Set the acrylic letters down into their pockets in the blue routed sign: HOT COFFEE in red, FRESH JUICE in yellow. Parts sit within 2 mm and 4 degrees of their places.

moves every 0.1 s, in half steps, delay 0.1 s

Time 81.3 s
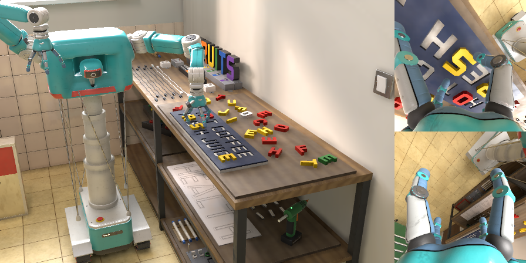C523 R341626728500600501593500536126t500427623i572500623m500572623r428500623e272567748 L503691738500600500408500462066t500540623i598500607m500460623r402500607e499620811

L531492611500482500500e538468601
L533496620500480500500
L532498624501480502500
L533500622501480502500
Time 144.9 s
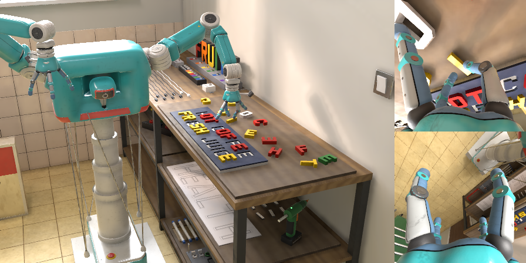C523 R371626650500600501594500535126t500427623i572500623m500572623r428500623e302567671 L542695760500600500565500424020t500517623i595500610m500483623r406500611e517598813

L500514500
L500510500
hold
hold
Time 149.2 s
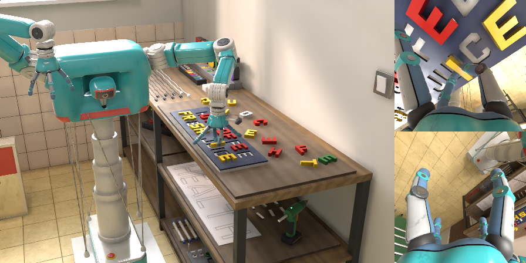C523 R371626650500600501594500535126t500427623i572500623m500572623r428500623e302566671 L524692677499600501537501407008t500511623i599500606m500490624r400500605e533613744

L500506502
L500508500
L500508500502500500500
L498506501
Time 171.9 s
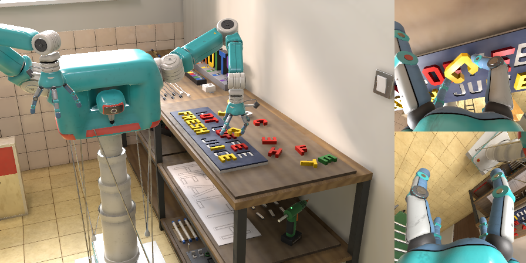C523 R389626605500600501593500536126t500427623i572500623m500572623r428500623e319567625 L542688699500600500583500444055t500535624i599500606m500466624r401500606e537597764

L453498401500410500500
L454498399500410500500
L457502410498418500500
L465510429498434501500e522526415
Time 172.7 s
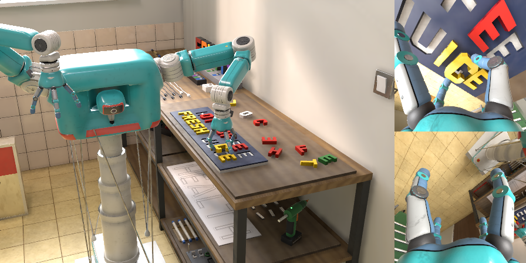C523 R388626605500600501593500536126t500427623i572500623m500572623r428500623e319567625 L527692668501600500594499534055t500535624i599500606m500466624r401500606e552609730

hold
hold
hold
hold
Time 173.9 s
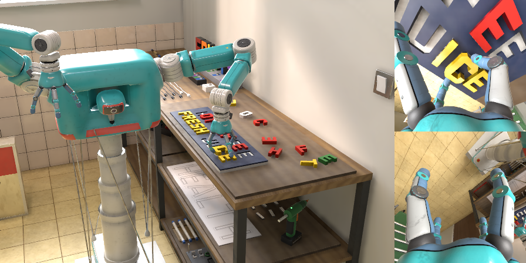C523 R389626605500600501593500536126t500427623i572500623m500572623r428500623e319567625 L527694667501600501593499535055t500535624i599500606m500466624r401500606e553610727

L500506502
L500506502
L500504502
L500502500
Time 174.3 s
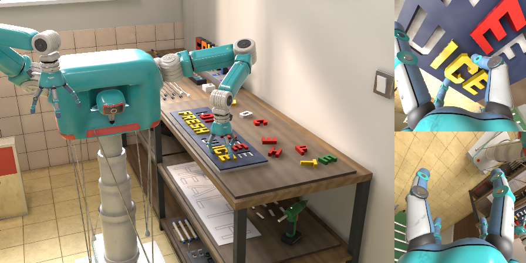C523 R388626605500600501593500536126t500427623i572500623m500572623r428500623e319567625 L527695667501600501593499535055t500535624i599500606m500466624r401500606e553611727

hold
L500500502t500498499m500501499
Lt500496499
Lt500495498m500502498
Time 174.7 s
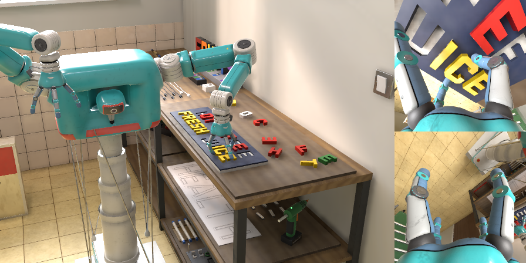C523 R388626605500600501593500536126t500427623i572500623m500572623r428500623e319567625 L527696667501600501593499535057t500535624i599500606m500465623r401500606e553611727

Lr499500499
Lt500499500m500502500
Lt500502501m500501501r499500500
L500496500t500504501m500499501
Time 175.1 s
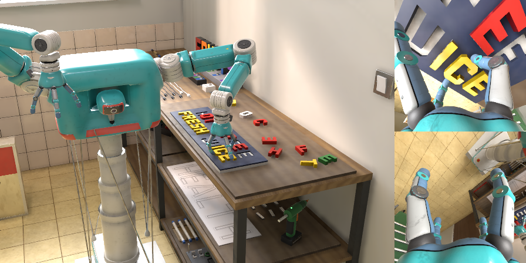C523 R388626605500600501593500536126t500427623i572500623m500572623r428500623e319567625 L527696667501600501593499535057t500535623i599500606m500464623r401500606e553611727

L500496500t500504500m500497500
L500494500t500505500m500496500
L500488500i499500501m500495500r502500502
L500478502m500497500
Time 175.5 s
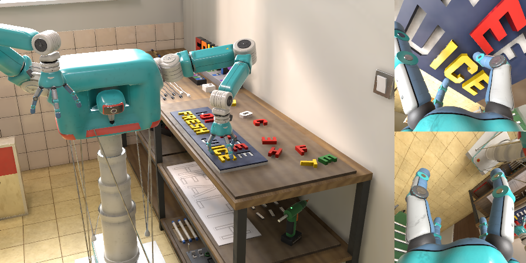C523 R389626605500600501593500536126t500427623i572500623m500572623r428500623e319567625 L527695667501600501593499535066t500541624i598500606m500461623r402500606e553611727

L505472503500496500500t500500499i498500502
L530474506500484500500
L558478507500470500500
L588486510500456500500
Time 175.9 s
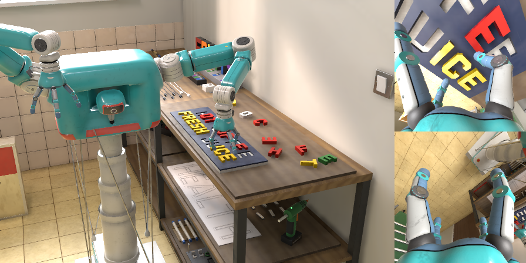C523 R388626605500600501593500536126t500427623i572500623m500572623r428500623e319567625 L532690668501600501590499543068t500541623i597500608m500459623r403500608e552609730

L608492513498444500500
L620496516498440500500
L622498515500438500500
L620498514500438500500
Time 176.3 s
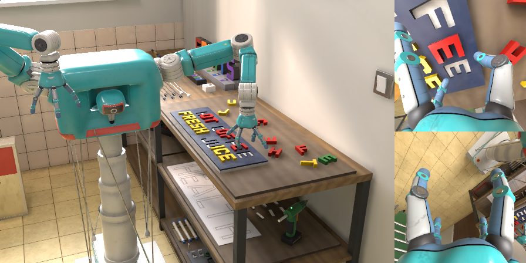C523 R388626605500600501593500536126t500427623i572500623m500572623r428500623e319567625 L556689671500600501565499576068t500541623i597500608m500459623r403500608e551607737

L620496514498438500500
L622496515498438500500
L622498515500438500500
L616500513500442498500e508518461
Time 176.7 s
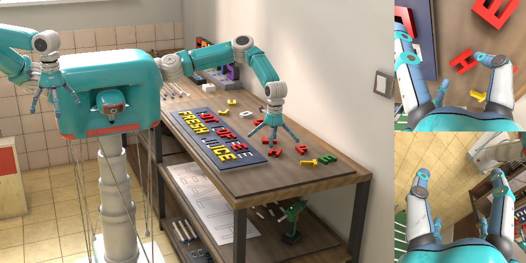C523 R388626606500600501593500536126t500427623i572500623m500572623r428500623e319567625 L582689674499600501523500597068t500541623i597500608m500459623r403500608e552609736

L610500514500444498500e508522453
L590506511499454498500e508526453
L567516511500466498500
L542514507500480498500
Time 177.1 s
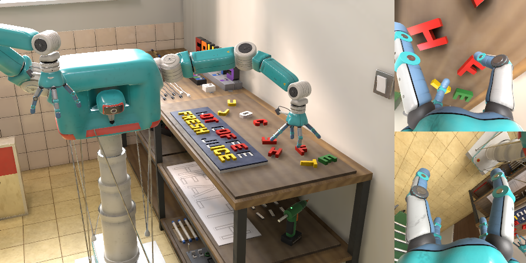C523 R389626605500600501593500536126t500427623i572500623m500572623r428500623e319567625 L603691677500600501485499599068t500541623i597500608m500459623r403500608e554614726

L520510503500490498500
hold
hold
L501498502498500500500
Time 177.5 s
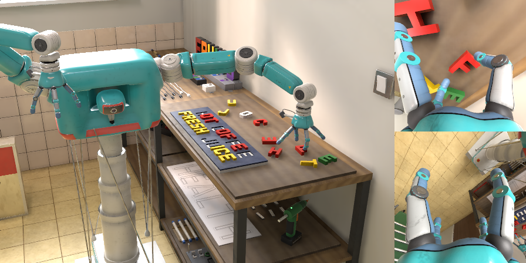C523 R388626605500600501593500536126t500427623i572500623m500572623r428500623e319567625 L607693678500600501478499598068t500541623i597500608m500459623r403500608e554618721

hold
hold
hold
L498502500
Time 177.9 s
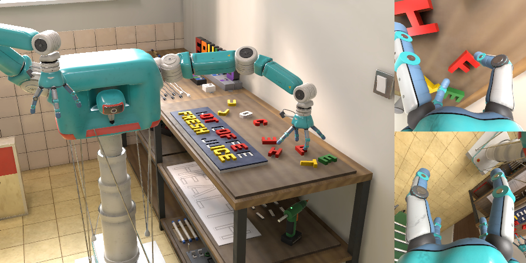C523 R389626605500600501593500536126t500427623i572500623m500572623r428500623e319567625 L608693678500600500478500598068t500541623i597500608m500459623r403500608e554618722

L498508500500502500500
L498518500
L500522500
L500520500
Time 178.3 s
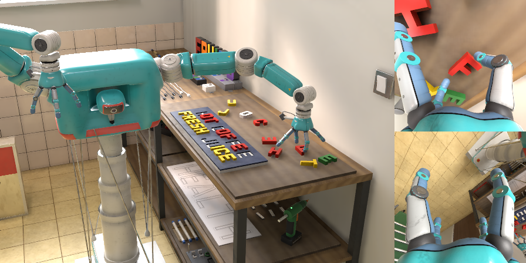C523 R388626605500600501593500536126t500427623i572500623m500572623r428500623e319567625 L608696677500600501479500598068t500541623i597500608m500459623r403500608e554619721

L498512500
L498504501
hold
hold
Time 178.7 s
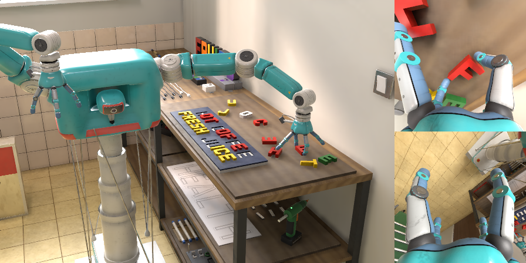C523 R388626605500600501593500536126t500427623i572500623m500572623r428500623e319567625 L607699677500600501479500598068t500541623i597500608m500459623r403500608e554621720

hold
Lt500492500i502500498m500508500r498500498
hold
Lt500494500
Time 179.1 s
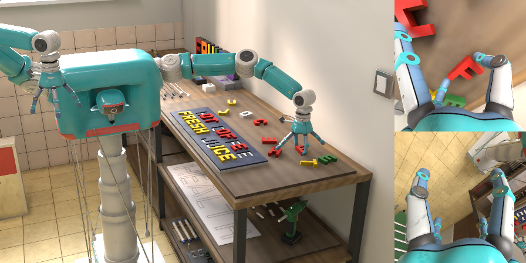C523 R389626605500600501593500536126t500427623i572500623m500572623r428500623e319567625 L607699677500600501479500598061t500537623i597500608m500462623r403500607e554621720

Lt500497500m500504500
Lt500496500m500506499
Lt500494500m500509499
Lt500493500m500511498
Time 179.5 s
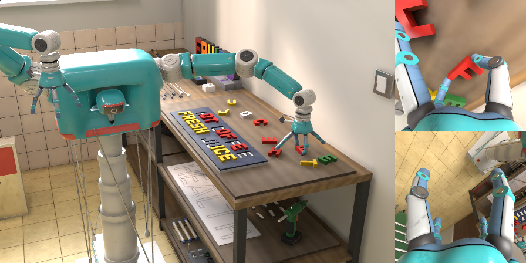C523 R388626605500600501593500536126t500427623i572500623m500572623r428500623e319567625 L607699677500600501479500598057t500535624i598500606m500464624r402500606e554621720

L500498500t500492499m500512497
Lt500491498m500514496
Lt500490496
hold
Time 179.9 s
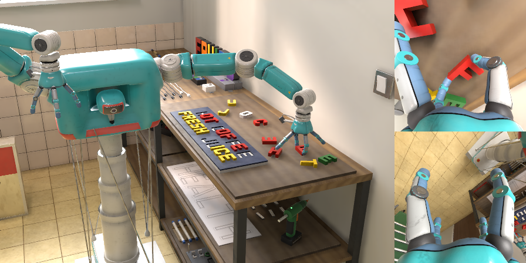C523 R388626605500600501593500536126t500427623i572500623m500572623r428500623e319567625 L607699677500600501479499598055t500534624i598500606m500465624r402500606e554621720

hold
L500490502
L500482502
L498468501
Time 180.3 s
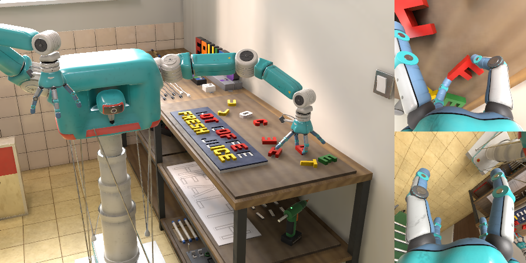C523 R389626605500600501593500536126t500427623i572500623m500572623r428500623e319567625 L608698677500600501479499598055t500534623i598500606m500465624r402500606e554621720

L491458504500506500500
L470458511500520500500
L442466516500536502500
L411478525500554502500
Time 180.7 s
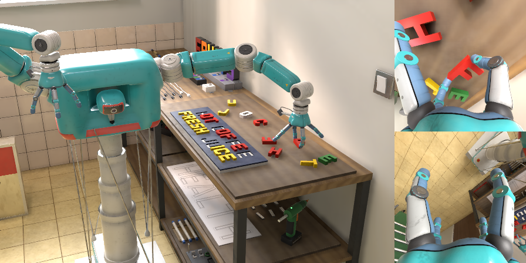C523 R389626605500600501593500536126t500427623i572500623m500572623r428500623e319567625 L603691679500600501489499599055t500534623i598500606m500465624r402500606e554616725

L389490529498568500500
L378496533498574500500
L374498534500576500500
L374500532502576500500
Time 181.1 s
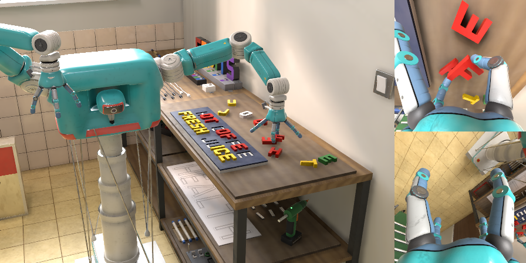C523 R388626605500600501593500536126t500427623i572500623m500572623r428500623e319567625 L579689684501600500539500592055t500534623i598500606m500465624r402500606e550607742

L374500532501576502500
L379500531500572502500
L387500529500568502500
L407504524500556500500
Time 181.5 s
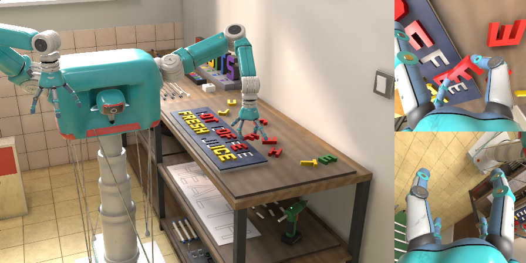C523 R388626605500600501593500536126t500427623i572500623m500572623r428500623e319567625 L553689691500600500582500557055t500534623i598500606m500465624r402500606e544601753

L431510517500542500500
L458510510500524502500
L482506506500510502500
L493502502
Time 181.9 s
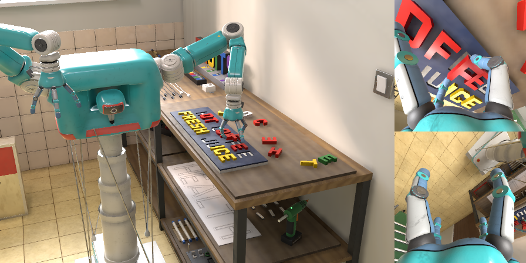C523 R389626605500600501593500536126t500427623i572500623m500572623r428500623e319567625 L540691694500600499594500533055t500534623i598500606m500465624r402500606e543599756

L498498501502502500500
hold
hold
hold
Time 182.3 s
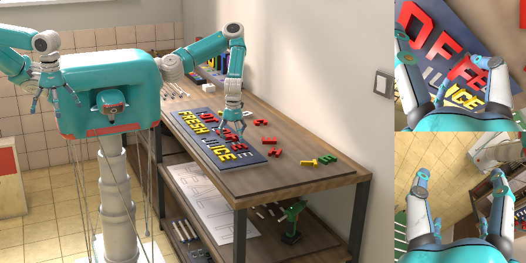C523 R389626605500600501593500536126t500427623i572500623m500572623r428500623e319567625 L539691694500600500595500532055t500534623i598500606m500465624r402500606e543600756

L500502500
L502506500498500500500
L501508502
L500508502
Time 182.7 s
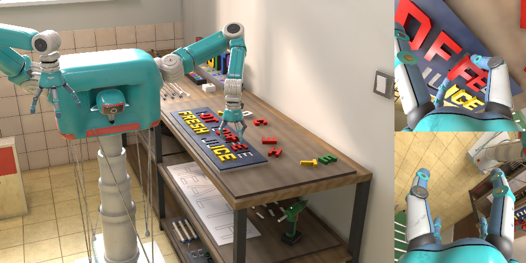C523 R389626605500600501593500536126t500427623i572500623m500572623r428500623e319567625 L540692694500600500595500532055t500534623i598500606m500465624r402500606e543600755

L500506502
L500506502
L500506502
L500506502
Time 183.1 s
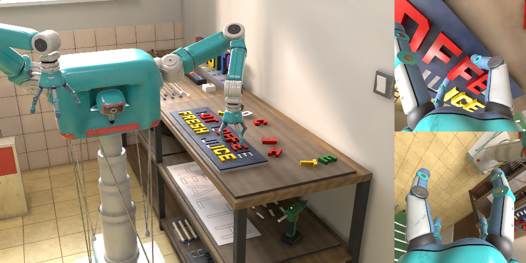C523 R389626605500600501593500536126t500427623i572500623m500572623r428500623e319567625 L540694694500600499595500532055t500534623i598500606m500465624r402500606e543600755

L500504500
L500504500
hold
hold
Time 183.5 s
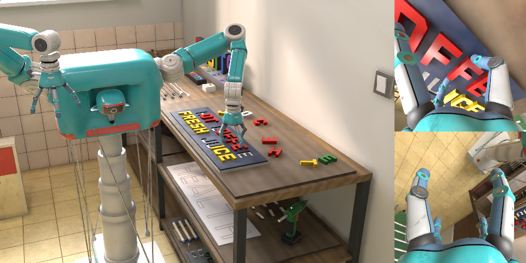C523 R388626605500600501593500536126t500427623i572500623m500572623r428500623e319567625 L540696694500600500595500532055t500534623i598500606m500465623r402500606e544601754

Lt500499500m500502500
Lt500499500m500501500
Lt500501500m500499500
L500496500t500501500m500498500
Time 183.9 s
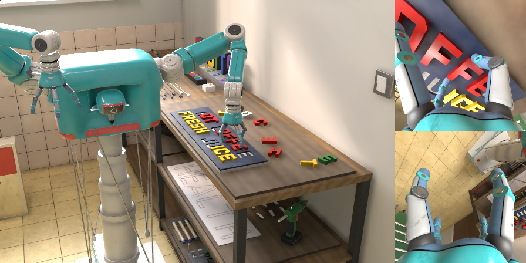C523 R388626605500600501593500536126t500427623i572500623m500572623r428500623e319567625 L540696694500600500595500532057t500535623i598500606m500464624r402500606e544601754

L500494500t500503500m500497500
L500490502t500504500m500496500
L501482502t500504500i499500501m500496500r501500501
L505476503500502500500r502500502e492500514
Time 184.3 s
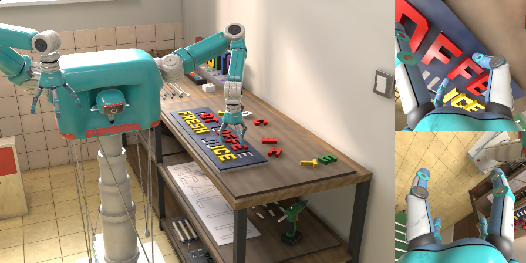C523 R389626605500600501593500536126t500427623i572500623m500572623r428500623e319567625 L540694694500600500595500532064t500538623i598500606m500461624r402500606e544600754

L528476505500508500500i498500502
L555480510500514500500
L585488516500522500500
L607496519500528500500
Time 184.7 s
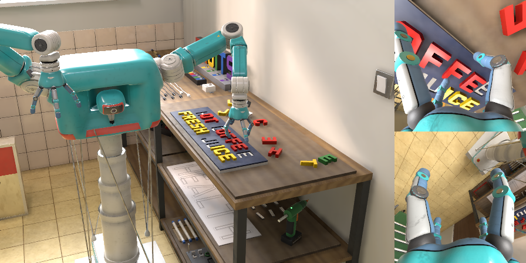C523 R388626605500600501593500536126t500427623i572500623m500572623r428500623e319567625 L548690696500600500597500524067t500540623i597500608m500459624r403500608e542600758

L612500521500528498500
L607502519499528498500
L587508516500524500500
L565516513500518500500
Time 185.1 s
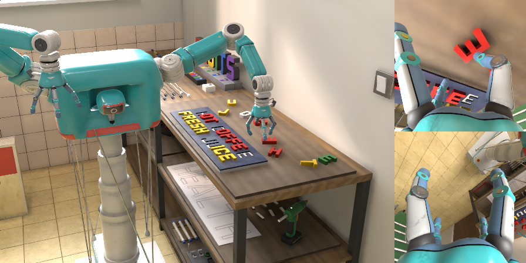C523 R389626605500600501593500536126t500427623i572500623m500572623r428500623e319567625 L572691700500600499600500504067t500540623i596500608m500459624r403500608e542600756

L539516508500510498500
L519510505500504498500
hold
hold
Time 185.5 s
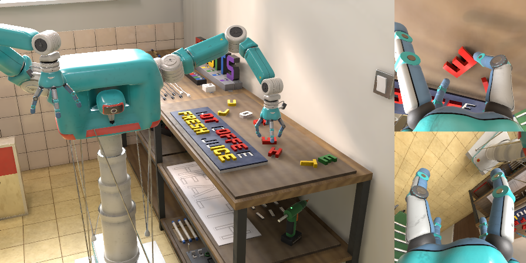C523 R388626605500600501593500536126t500427623i572500623m500572623r428500623e319567625 L579694702500600500600500497067t500540623i596500608m500459624r403500608e545602753

hold
L500498500
hold
hold
hold
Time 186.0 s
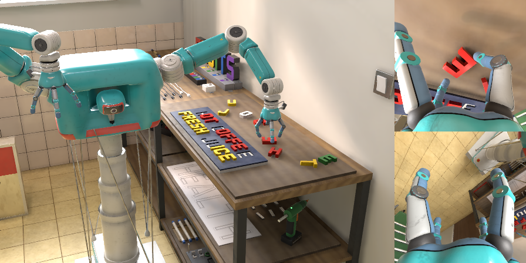C523 R389626605500600501593500536126t500427623i572500623m500572623r428500623e319567625 L580694701500600500600500498067t500540623i596500608m500459624r403500608e545602753

L498502500
L498506500
L498512500
L498518500
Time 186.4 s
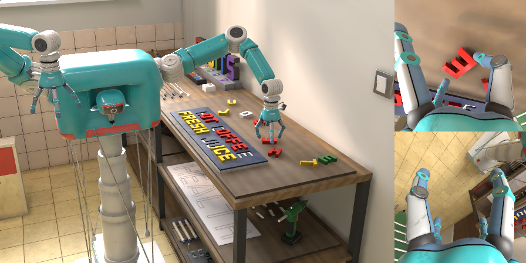C523 R389626605500600501593500536126t500427623i572500623m500572623r428500623e319567625 L579695701500600500600500498067t500540623i596500608m500459624r403500608e545603752

L500516500
L500508500
L500502500
hold
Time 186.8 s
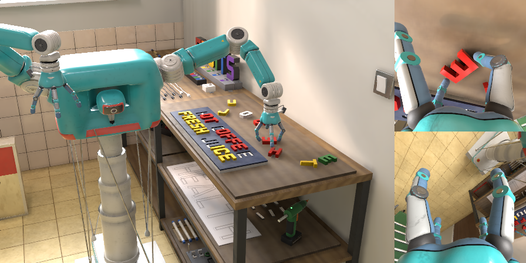C523 R389626605500600501593500536126t500427623i572500623m500572623r428500623e319567625 L579699701500600500600500498067t500540623i596500608m500459624r403500608e546604751

hold
hold
Lt500493500i502500498m500508500r498500498
hold
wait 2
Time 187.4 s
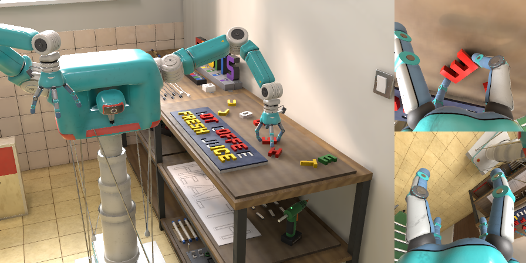C523 R389626605500600501593500536126t500427623i572500623m500572623r428500623e319567625 L579699701500600500600500498058t500536624i598500607m500464624r402500607e546604751

Lt500496499m500506499
Lt500494498m500508498
Lt500492498m500510497
Lt500492497m500512496
Lt500491498m500513496
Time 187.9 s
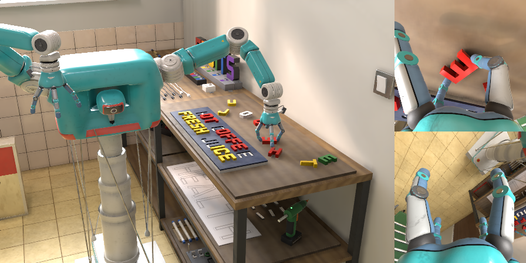C523 R389626605500600501593500536126t500427623i572500623m500572623r428500623e319567625 L579699701500600500600500498056t500534623i598500606m500465623r402500606e546604751

Lt500490498m500514496
hold
hold
L500490502
